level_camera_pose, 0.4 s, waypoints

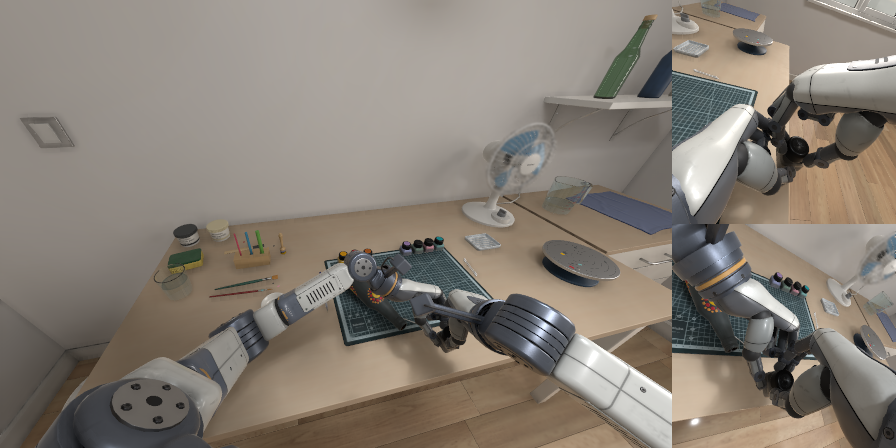R 220 419 244, -1 100 3, 32 -3 95, 23, tips 14 27 124, 24 63 125, 8 68 125, -11 43 56, -22 42 51. L 220 441 252, 40 62 -67, -85 -2 -52, 15, tips 10 -28 124, 15 -70 126, 6 -45 63, -11 -43 55, -22 -42 50. Camera 542, 0 56 83, 100 0 0
R555605311499600503532497595023t500500500i500500500m500500500r500500500l500500500 L555610313540562433415498448015t500500500i500500500m500500500r500500500l500500500

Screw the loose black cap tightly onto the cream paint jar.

R556605311499600502534498594000t510521494i498491498m497484495l501499501 L555610313541563434416499446001t512461483i508547477l501501501
